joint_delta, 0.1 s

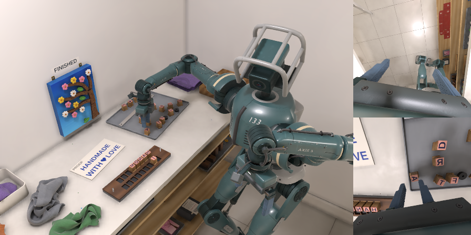R joints 91 94 -94 111 -91 87 67, 343 -470 885, 1 0 -100, -76 -64 0, 33. L joints -9 129 32 98 132 -100 26, 369 348 1165, 0 0 -100, 0 -100 0, 110. Torso joints 332. Base. Camera 866 832 1927, -38 -71 -59, -88 48 -1

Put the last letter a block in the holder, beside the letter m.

R485509489499491474505500 B500500500
